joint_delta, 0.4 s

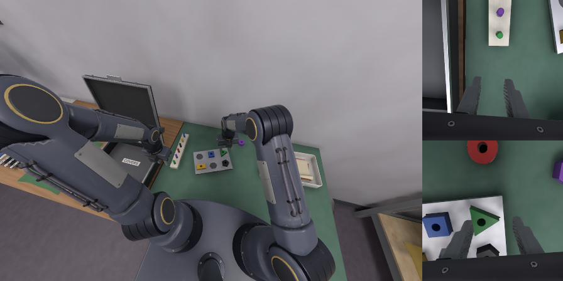R joints -38 68 -20 78 1 45 6, 505 41 862, 0 0 -100, 38 -93 0, 54. L joints 22 11 -1 131 -33 35 4, 298 326 947, 0 0 -100, -1 -100 0, 30. Torso joints 573. Base. Head 14 54. Camera 43 20 1577, 56 14 -81, 24 -97 0

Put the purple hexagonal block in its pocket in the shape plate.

R561507483428508547501500 B500500500 E500499
